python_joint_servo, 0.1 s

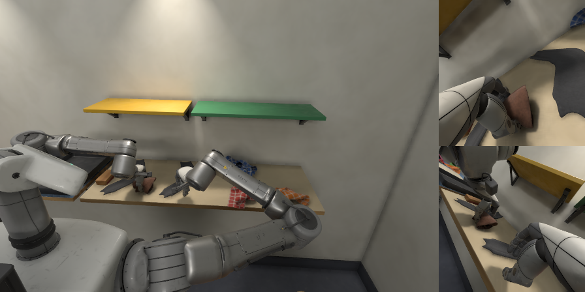R joints 45 72 -22 132 -117 64 -142, 523 -174 63, 30 16 -94, 82 46 34, 31, tips 15 27 134, 24 74 135, 6 75 135, -11 75 131. L joints 95 42 -75 112 -126 94 -82, 587 24 22, 17 3 -98, -97 -15 -17, 25, tips 15 -30 134, 25 -72 135, 7 -70 135, -12 -70 132. Torso joints 502. Base. Camera -238 -360 622, 91 4 -42, 5 -100 2
right.servo_j([0.789, 1.259, -0.392, 2.304, -2.034, 1.125, -2.474])
right.gripper.move(0.031)
right.move_thumb(0.015, 0.027, 0.134)
right.move_index(0.024, 0.074, 0.135)
right.move_middle(0.006, 0.075, 0.135)
right.move_ring(-0.011, 0.075, 0.131)
left.servo_j([1.652, 0.725, -1.310, 1.955, -2.199, 1.642, -1.427])
left.gripper.move(0.025)
left.move_thumb(0.015, -0.030, 0.134)
left.move_index(0.025, -0.072, 0.135)
left.move_middle(0.007, -0.070, 0.135)
left.move_ring(-0.012, -0.070, 0.132)
torso.move(0.502)
base.move(0.000, 0.000, 0.000)

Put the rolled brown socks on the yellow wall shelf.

right.move_thumb(0.014, 0.027, 0.134)
left.servo_j([1.653, 0.720, -1.316, 1.956, -2.213, 1.645, -1.422])
left.gripper.move(0.019)
left.move_thumb(0.016, -0.035, 0.133)
left.move_index(0.025, -0.069, 0.135)
left.move_middle(0.007, -0.068, 0.135)
left.move_ring(-0.012, -0.067, 0.132)
